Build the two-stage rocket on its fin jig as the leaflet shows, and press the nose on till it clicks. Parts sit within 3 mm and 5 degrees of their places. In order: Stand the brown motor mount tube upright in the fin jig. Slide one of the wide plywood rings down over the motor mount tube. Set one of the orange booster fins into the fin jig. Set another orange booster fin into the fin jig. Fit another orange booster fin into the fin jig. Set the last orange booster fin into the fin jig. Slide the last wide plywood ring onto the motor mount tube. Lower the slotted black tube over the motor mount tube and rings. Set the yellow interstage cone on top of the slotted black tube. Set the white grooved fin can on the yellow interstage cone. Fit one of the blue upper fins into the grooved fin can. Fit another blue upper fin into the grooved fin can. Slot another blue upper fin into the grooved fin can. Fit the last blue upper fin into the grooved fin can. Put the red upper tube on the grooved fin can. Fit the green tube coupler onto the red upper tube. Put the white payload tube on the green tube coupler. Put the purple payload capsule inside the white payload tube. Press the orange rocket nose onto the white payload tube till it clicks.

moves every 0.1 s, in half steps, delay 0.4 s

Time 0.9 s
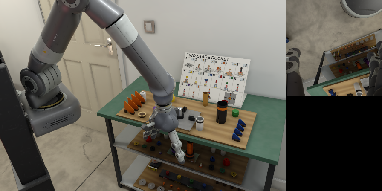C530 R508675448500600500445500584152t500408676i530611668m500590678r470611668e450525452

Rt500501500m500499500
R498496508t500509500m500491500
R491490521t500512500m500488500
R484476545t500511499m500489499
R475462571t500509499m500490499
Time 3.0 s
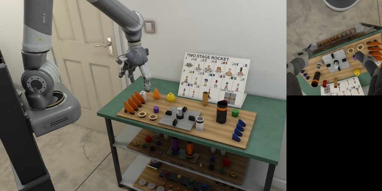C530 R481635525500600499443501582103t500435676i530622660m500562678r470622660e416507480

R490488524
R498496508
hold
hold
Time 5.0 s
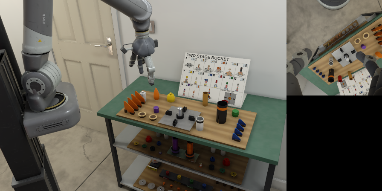C530 R494626517500600500465500594104t500435676i530623659m500563678r470623659e421507475

B560500505
B559500504
B555500504
R497498499 B547500503
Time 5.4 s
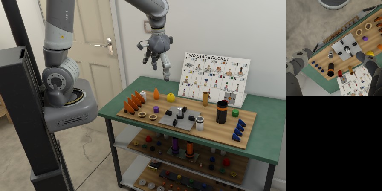C530 R515627525500600500464500593104t500435676i530623659m500563678r470623659e442507483

B536500503
B524500502
B510500501
hold
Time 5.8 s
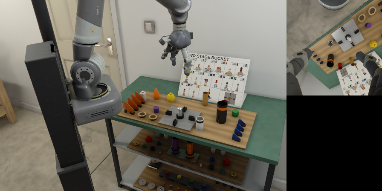C530 R538627535499600500463500593104t500435676i530623659m500563678r470623659e465507491

hold
hold
hold
hold
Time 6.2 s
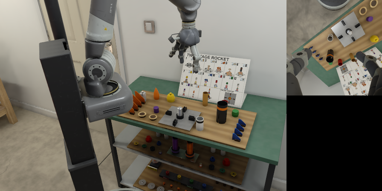C530 R543627537499600500463500593104t500435676i530623659m500563678r470623659e471507494

hold
hold
hold
R506510511500496500500t500503500i500502498m500497500r500502498
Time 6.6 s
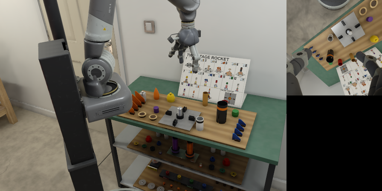C530 R543627537500600500463500593104t500435676i530623659m500563678r470623659e470507494

R514524522500492500500t500512500m500488500
R527544540500488500500m500488500
R536562558500482500500m500488500
R542574568500478500500t500505500m500488500
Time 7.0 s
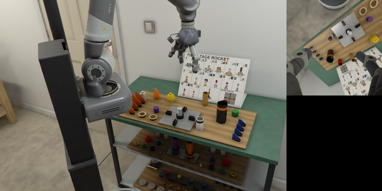C530 R543628538500600500462500592104t500436676i530623659m500562678r470623659e471507494

R547580572502476499500t500504500m500488500
R548582574502476499500t500505500m500488500
R548580574501476497500t500511500m500489500
R546580575503476496500t500511500m500495500
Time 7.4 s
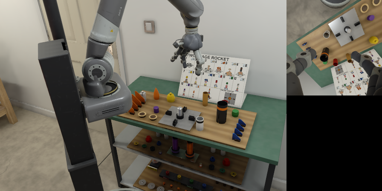C530 R551640549499600499450500587078t500446676i530622660m500548678r470622660e489514498

R546580575503476496500t500512500m500495500
R548580574502476499500t500501499
R548580574502476499500t500509498i500501499m500483496r500501499
R548582574503476496500t500504500i500503497m500499500r500503497
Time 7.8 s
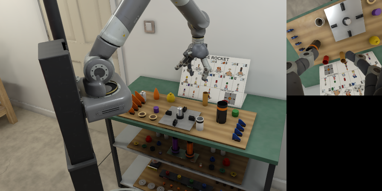C530 R561658565499600499435500576057t500455676i530622660m500535678r470622660e509529507

R547580572503476496500t500505500
R545576569501478497500t500503501i500505496r500505496
R542568564501480497500t500502500
R530550547502486499500i500503497r500503497
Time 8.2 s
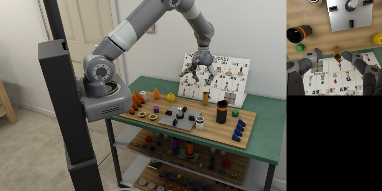C530 R572676581499600499423500563039t500463675i530621660m500525676r470621660e522548520

R520530528504490498500m500501500
R508512511
R504502503
hold
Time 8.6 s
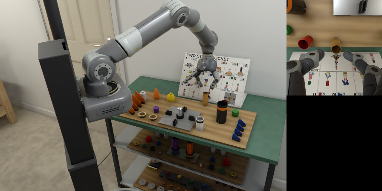C530 R579690594499600499415500552043t500465676i530625657m500532678r470625657e528564529

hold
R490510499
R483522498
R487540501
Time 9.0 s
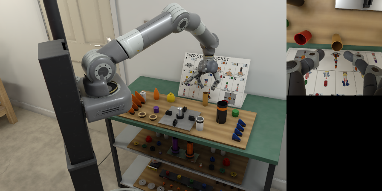C530 R581692596500600500413500549044t500465676i530625657m500532678r470625657e529570531

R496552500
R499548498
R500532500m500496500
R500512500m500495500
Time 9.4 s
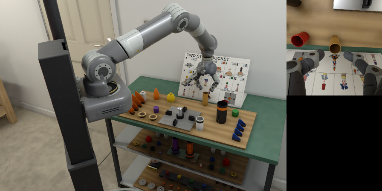C530 R579696596500600501413500550044t500465676i530625657m500532678r470625657e529570531

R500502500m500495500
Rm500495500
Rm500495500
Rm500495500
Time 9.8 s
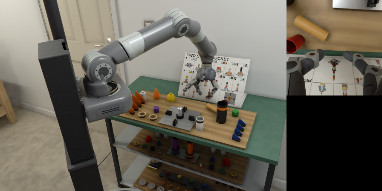C530 R579705596500600500413500550041t500465676i530625657m500530678r470625657e530577533

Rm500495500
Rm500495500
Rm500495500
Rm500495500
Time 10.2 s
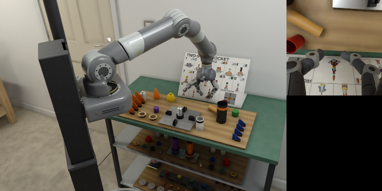C530 R579704596500600501413500550035t500465676i530625657m500524678r470625657e530577533

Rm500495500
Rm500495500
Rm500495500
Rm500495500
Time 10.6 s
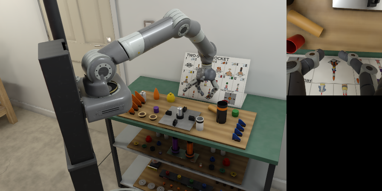C530 R579704596500600501413500550030t500465676i530625657m500518678r470625657e530577533

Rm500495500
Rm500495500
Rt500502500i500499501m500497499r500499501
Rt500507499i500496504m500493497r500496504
